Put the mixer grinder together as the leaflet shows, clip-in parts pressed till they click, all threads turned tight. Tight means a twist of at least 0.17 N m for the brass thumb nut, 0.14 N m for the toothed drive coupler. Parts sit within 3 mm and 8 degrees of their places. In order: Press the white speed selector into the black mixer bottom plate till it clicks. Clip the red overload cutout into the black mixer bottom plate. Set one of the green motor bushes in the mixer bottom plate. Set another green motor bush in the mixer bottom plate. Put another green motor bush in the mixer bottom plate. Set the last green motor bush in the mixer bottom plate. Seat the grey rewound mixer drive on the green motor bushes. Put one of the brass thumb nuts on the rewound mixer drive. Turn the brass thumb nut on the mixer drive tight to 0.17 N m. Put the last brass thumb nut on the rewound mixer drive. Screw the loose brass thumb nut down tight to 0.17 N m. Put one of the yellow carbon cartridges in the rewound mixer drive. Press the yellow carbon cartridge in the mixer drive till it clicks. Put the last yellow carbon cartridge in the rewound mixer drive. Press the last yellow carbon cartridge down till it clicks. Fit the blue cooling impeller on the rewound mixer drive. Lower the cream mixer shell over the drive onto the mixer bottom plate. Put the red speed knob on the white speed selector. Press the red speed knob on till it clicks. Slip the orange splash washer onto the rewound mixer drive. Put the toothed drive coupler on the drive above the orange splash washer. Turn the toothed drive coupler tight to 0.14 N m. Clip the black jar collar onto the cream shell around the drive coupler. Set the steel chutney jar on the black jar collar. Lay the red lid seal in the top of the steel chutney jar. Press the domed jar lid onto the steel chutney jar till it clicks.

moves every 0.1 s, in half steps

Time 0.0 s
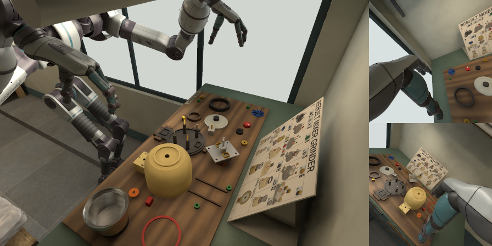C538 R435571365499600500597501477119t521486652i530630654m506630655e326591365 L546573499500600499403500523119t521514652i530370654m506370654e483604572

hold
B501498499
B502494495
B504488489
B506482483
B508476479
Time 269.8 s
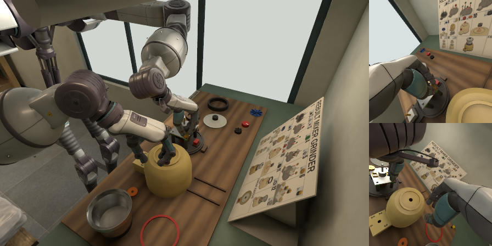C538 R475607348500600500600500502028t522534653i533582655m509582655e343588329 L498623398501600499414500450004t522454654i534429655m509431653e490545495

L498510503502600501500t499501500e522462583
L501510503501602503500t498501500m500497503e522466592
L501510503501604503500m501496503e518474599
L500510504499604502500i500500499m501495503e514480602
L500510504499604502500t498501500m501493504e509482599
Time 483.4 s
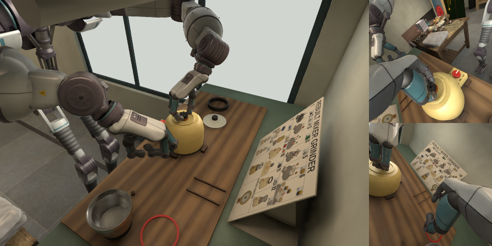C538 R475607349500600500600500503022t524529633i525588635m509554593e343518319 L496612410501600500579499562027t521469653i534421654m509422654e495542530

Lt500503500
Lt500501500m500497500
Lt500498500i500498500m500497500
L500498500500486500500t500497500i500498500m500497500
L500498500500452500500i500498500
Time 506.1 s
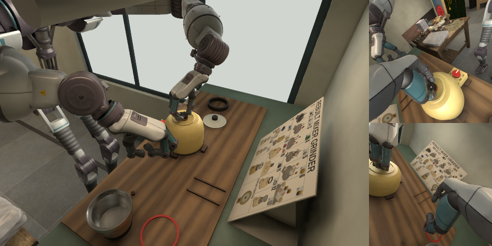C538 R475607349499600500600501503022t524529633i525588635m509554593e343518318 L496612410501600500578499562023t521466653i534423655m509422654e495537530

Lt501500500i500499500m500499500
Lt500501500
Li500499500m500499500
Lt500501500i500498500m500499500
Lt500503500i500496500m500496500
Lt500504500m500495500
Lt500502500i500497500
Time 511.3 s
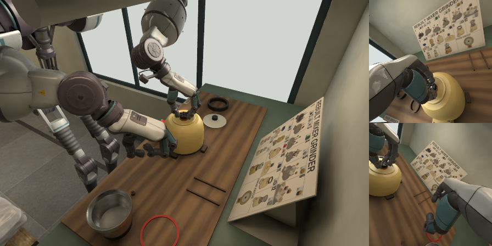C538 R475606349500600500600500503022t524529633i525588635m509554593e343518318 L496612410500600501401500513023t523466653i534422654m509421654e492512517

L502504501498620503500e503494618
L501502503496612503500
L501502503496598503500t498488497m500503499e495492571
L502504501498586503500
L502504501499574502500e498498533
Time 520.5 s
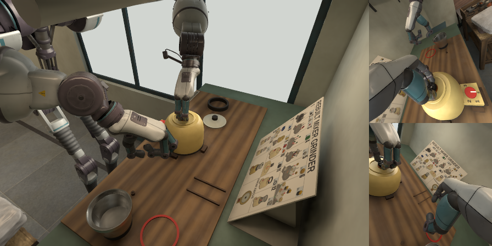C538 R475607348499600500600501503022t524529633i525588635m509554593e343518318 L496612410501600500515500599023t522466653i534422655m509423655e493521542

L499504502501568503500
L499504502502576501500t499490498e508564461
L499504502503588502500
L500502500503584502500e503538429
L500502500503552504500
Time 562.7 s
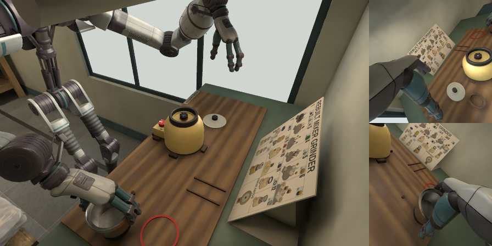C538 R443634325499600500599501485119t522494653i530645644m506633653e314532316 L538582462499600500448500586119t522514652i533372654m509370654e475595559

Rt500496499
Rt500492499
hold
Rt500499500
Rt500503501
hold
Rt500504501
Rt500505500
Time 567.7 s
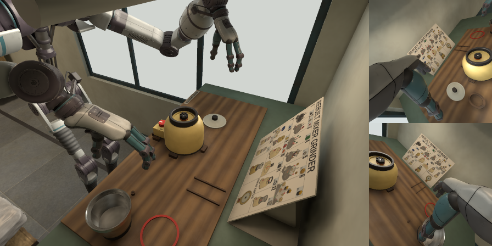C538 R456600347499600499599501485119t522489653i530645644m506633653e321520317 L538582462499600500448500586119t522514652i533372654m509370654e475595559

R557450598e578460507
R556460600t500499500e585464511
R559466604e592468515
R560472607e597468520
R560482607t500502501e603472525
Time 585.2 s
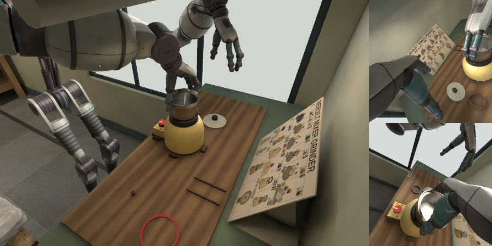C538 R493599410493600494563509577109t521500655i530632649m506626655e388515337 L538581462499600500448500586119t522514652i533372654m509370654e475594559

hold
hold
R501506498t501535501i498485504m501482501
Rt500512502i499495502m500494501
Rt500499500i500501500m500500501
R498506499m500501500
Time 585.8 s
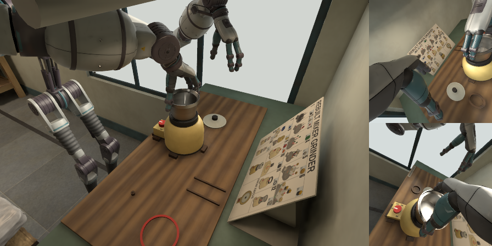C538 R493599410493600494563509577114t521496655i530634649m506627656e388515337 L538582462499600500448500586119t522514652i533372654m509370654e475595559

Ri500500499
Rt500502500i500500499m500501499
Rt500501500i500502497m501503498
Rt500491497i500510493m501509495
Rt500478490i500518488m500513492
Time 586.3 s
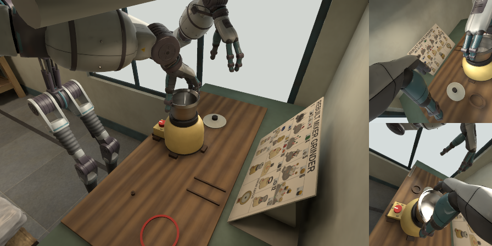C538 R493599410493600494563509577119t521494654i530638645m506632653e388515337 L538582462499600500448500586119t522514652i533372654m509370654e475595559

Rt502474487i500519488m500514492
Rt501480489i500515490m499512492
Rt500490494m500508494
Rt499496498
hold
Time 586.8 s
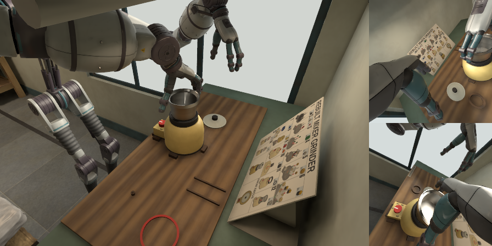C538 R493599410493600494563509577119t522467642i530659631m506649642e388515337 L538581462499600500448500586119t522514652i533372654m509370654e475595559

Ri500500501
Ri500499501
Ri500497502
Ri500497503
Ri500497503
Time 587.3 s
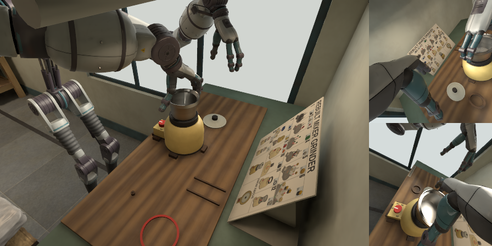C538 R493599410493600494563509577119t521467641i530657633m506649642e388515337 L538582462499600500448500586119t522514652i533372654m509370654e475595559

Ri500497503
Ri500497502
Ri500497502
Rt500499499i500497502
Ri500497503
hold
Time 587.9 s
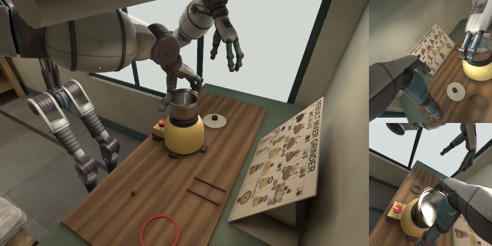C538 R493599410493600494563509577119t522466640i530652638m506649642e388515337 L538582462499600500448500586119t522514652i533372654m509370654e475595559

Ri500497503
hold
hold
R500498500
R500484500
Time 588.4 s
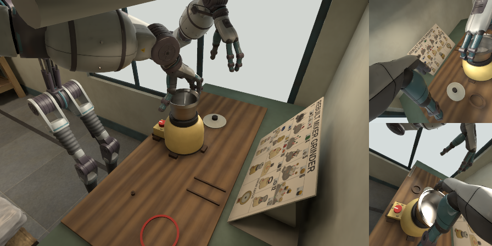C538 R493599410493600494563509577119t522466640i530649641m506649642e388515337 L538582462499600500448500586119t522514652i533372654m509370654e475595559

R500466500
R500450500e495476502
R500446500e494470503
R502452501e495472504
R502460501
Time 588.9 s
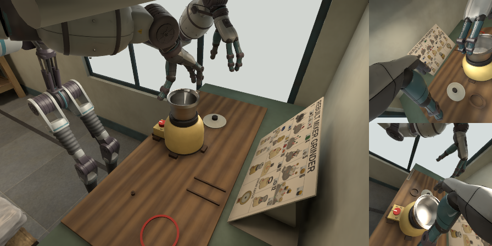C538 R493588410493600494563509577119t522466640i530649641m506649642e386510337 L538581462500600500448500586119t522514652i533372654m509370654e475594559

R500480500
hold
hold
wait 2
Rt500501501i500499501m500499501
Rt500505504i498495505m499486504
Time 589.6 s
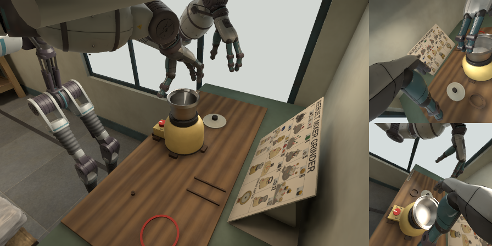C538 R493586410493600494563509577119t522467641i530648641m506648642e386509337 L538582462499600500448500586119t522514652i533372654m509370654e475595559

Rt502510507i494488509m500435494
Rt501515509i493484510m501415469
Rt501515508i495485507m503431453
Rt501510505i497491504
Rt499505502m501491483
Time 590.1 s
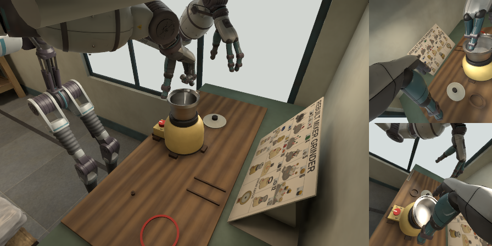C538 R493586410493600494563509577087t523485651i522628653m508557600e386509337 L538582462499600500448500586119t522514652i533372654m509370654e475595559

Rm501497492
Rm500498494
Rt499501500i500494501
R497500485t500504501i500490502
R493500467t500507501i500488501m500500499
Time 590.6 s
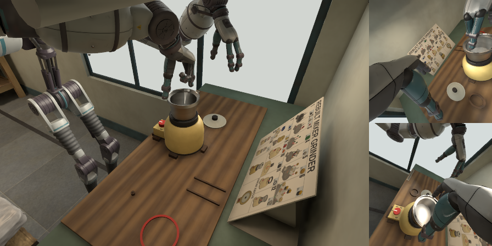C538 R493586409493600494563509577079t522489652i521621654m508554593e386509337 L538582462499600500448500586119t522514652i533372654m509370654e475595559

R489500441t500509501i500489501
R485500428503500499500t500510500i500489500e460514473
R483500412t500511500i500490500e455518470
R479502401t500511500i500489495e450518470
R480504397500500500500t500511500i501490490e448520471
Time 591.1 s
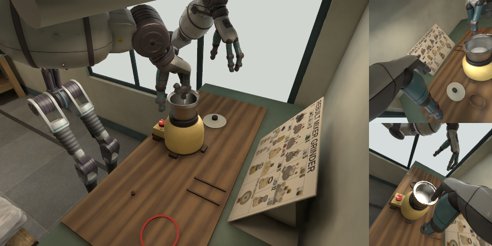C538 R489586388494600495563508577053t522505653i522602652m508554593e375513330 L538582462499600500448500586119t522514652i533372654m509370654e475595559

R480506397501500498500t500509498i502490485e453524474
R480510397t500510492i502491485e454524476
R479514394t501511484i502491491e457524478
R481518395501500498500t502510482i502491496e462524481
R480524397t501509488i501490499e464528482
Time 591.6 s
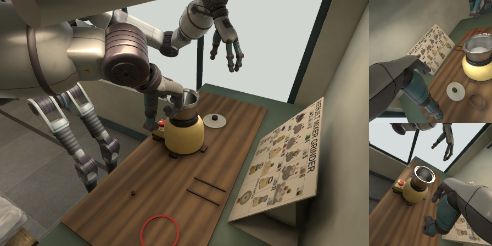C538 R483589362495600497563506578027t524523636i525587635m508554593e364519324 L538582462499600500448500586119t522514652i533372654m509370654e475595559

R480524400501500498500t501508495i501495500e467526486
R480530400501500498500t500510499i500495500e472526489
R479536401i500497500e478528490
R478542403501500498500t500503500e483532490
R481546407t500501500i500499500e486532492
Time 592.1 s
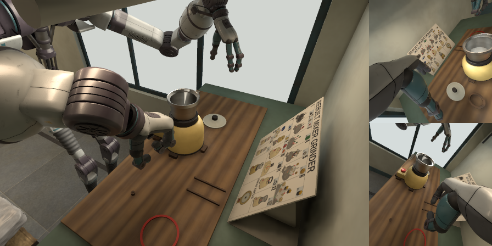C538 R479598338497600498563503578014t524533634i526580635m508554593e357527321 L538582462499600500448500586119t522514652i533372654m509370654e475595559

R483548408501500498500t500502500e491532495
R483556412t500504500e498534499
R482564417t500502499i500497499m500500499e503538499
R484570422500500500500t500500499i500499500m500501500e506538501
R485580428501500498500t500500499m500500501e510542503
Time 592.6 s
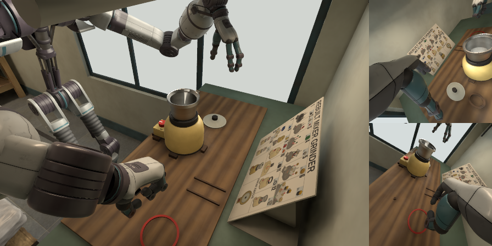C538 R474613317498600500562502578011t524535633i526579635m508555592e357536320 L538582462499600500448500586119t522514652i533372654m509370654e475595559

R489580437t500501500i500501500m500500501
R490584448i500501500
R492584466
R494574478498500499500e512536507
R498554487e510522506
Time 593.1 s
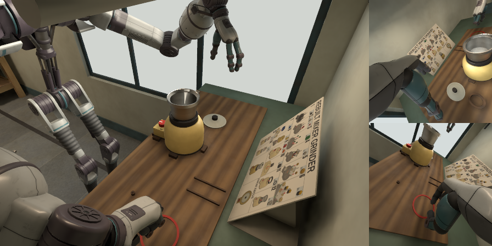C538 R472633307499600500562500578010t524536633i526580635m508554593e361547322 L538582462499600500448500586119t522514652i533372654m509370654e475595559

R497542494
R499526497
R500512500
R500504500
hold
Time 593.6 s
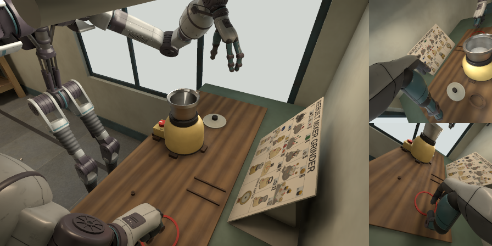C538 R472637306499600500562501578010t524536633i526580635m508554593e362550323 L538582462499600500448500586119t522514652i533372654m509370654e475594559

hold
hold
R501532503
R500564504
R500578504e516540512
R502562501e515528511
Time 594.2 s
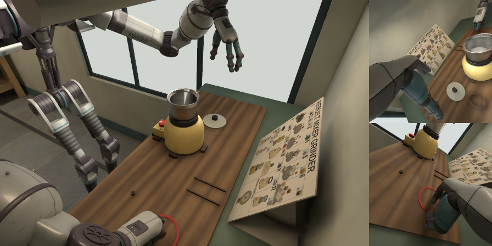C538 R472649307499600500562501578010t524536633i526580635m508554593e364556324 L538582462499600500448500586119t522514652i533372654m509370654e475595559

R501542498e511520509
R497530501e508516507
R500514500
hold
hold
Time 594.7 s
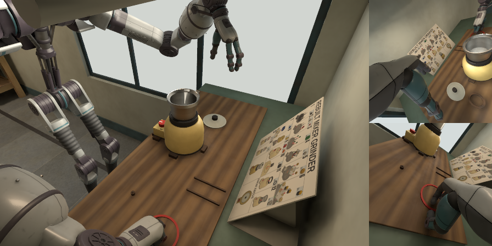C538 R472653307499600500562500578010t524536633i526579634m508554593e366559326 L538581462500600500448500586119t522514652i533372654m509370654e475594559

hold
R498504499500500500500i499501502
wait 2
R498502499i499502502
hold
R498502499
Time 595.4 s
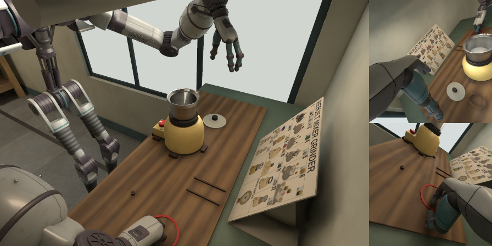C538 R472653307499600500562500578010t524537633i526579635m508554593e365559326 L538582462499600500448500586119t522514652i533372654m509370654e475595559

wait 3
Rt500503500i500497500
Rt500505500i501495500
hold
Ri501495500
Rt500502500i500495500
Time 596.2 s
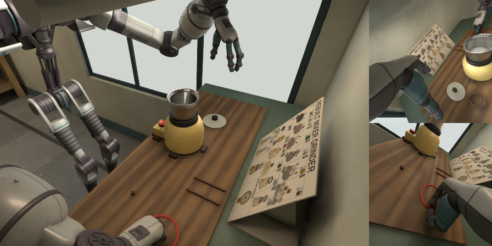C538 R472653307499600500562500578003t524541633i527575635m508554593e365559326 L538582462499600500448500586119t522514652i533372654m509370654e475594559

Rt500502500i500495500
Rt500503500i500495500
Rt500503500i501496500
Rt500504500i501496500
Rt500504500i500496500
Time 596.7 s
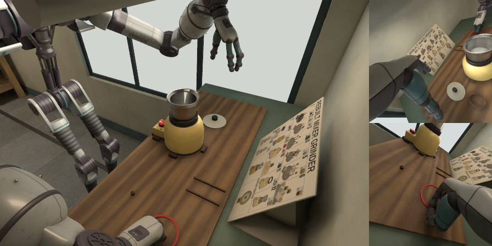C538 R472653307499600500562500578000t524545633i528568635m508554593e365559326 L538582462499600500448500586119t522514652i533372654m509370654e475594559

Rt500504500
Rt500500499i500499500m500500499
Rt501502498i501498498m500500497
Rm500499496
R500488500t500504499i500496499m500500496
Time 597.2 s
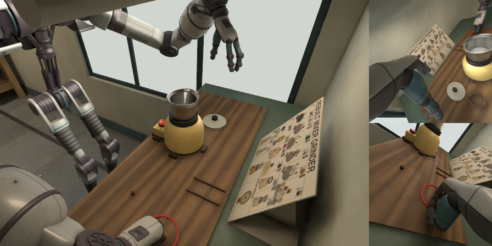C538 R472653307499600500562500578000t524546633i528568635m508554591e365559326 L538582462499600500448500586119t522514652i533372654m509370654e475595559

R502468501t500504499i500496499m500500496
R503440504t500505498i500495498m500500496
R503418511t501506498i501494497m500500496e479452484
R503400523e473440483
R507388536m500500496e473436483
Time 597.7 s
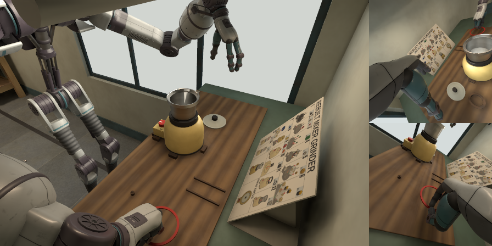C538 R473638309499600500562501578000t524547633i527567636m508554584e361550322 L538582462499600500448500586119t522514652i533372654m509370654e475595559

R510384552e473440487
R511392566502500501500m500500496e476444489
R514398577e482446492
R516408587m500501498e489452496
R518416595e494456499
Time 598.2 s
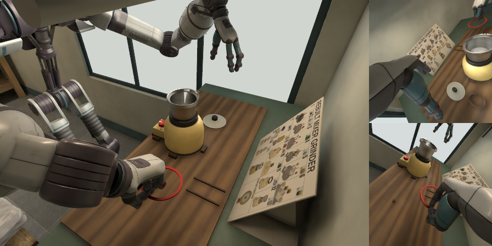C538 R475611325499600500563501578000t524547634i527567636m509554580e355536320 L538582462499600500448500586119t522514652i533372654m509370654e475595559

R519422602e499458502
R518436606e505464503
R520438612503500499500e513464505
R521448615e518466508
R522456620e528468511
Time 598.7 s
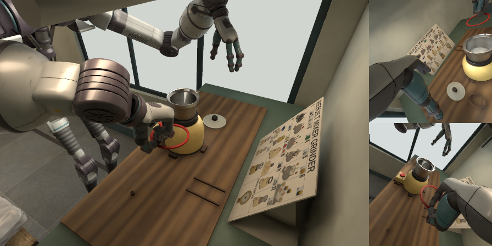C538 R480595352499600500563501578000t524547634i527567636m509555579e357525321 L538582462499600500448500586119t522514652i533372654m509370654e475595559

R523466623e532472513
R522474625e540476515
R522478625e540472518
R523484623e547474522
R520494616e551480524
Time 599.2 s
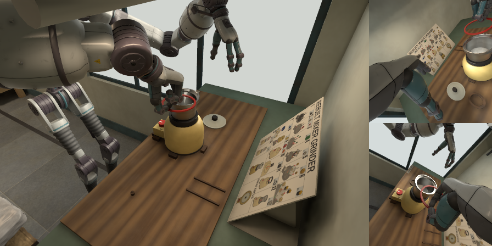C538 R486588383499600500563501578000t524547634i527567636m509555579e367518325 L538581462499600500448500586119t522514652i533372654m509370654e475595559

R518506604e549488523
R512518578e536492518
R509526549e525502512
R504522525e513506505
R500516509e506508501
